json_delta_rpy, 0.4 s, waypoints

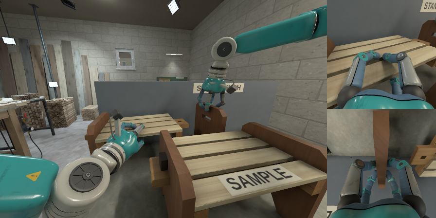R 405 -465 213, 18 -9 -98, 91 38 14, 22, tips 0 -18 122, 18 0 122, 0 18 122, -18 0 122. L 480 -177 162, 70 -71 -3, -51 -52 69, 11, tips 0 12 121, 13 0 122, 0 -12 120, -10 0 123. Base. Head -35 15. Camera 153 -55 328, 79 -56 -26, -58 -81 0

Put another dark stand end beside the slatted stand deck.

{"right": {"position": {"x": 41.0, "y": 76.8, "z": -16.6}, "rotation": {"roll": -0.3, "pitch": 0.5, "yaw": -0.1}, "grip": 0.06, "thumb": {"thumb_x": 0.0, "thumb_y": 21.8, "thumb_z": -13.5}, "index": {"index_x": -32.5, "index_y": 0.0, "index_z": -23.7}, "middle": {"middle_x": 0.0, "middle_y": -31.9, "middle_z": -22.9}, "ring": {"ring_x": 32.9, "ring_y": 0.0, "ring_z": -23.8}}, "left": {"position": {"x": -0.6, "y": 0.2, "z": 1.4}, "rotation": {"roll": 0.2, "pitch": -0.8, "yaw": 0.0}, "grip": 0.00, "thumb": {"thumb_x": 0.0, "thumb_y": -18.6, "thumb_z": -13.6}, "index": {"index_x": -29.8, "index_y": 0.0, "index_z": -23.5}, "middle": {"middle_x": 0.0, "middle_y": 27.3, "middle_z": -20.2}, "ring": {"ring_x": 31.8, "ring_y": 0.0, "ring_z": -27.8}}, "base": {"forward": -0.1, "left": 0.0, "turn_left": 0.0}}
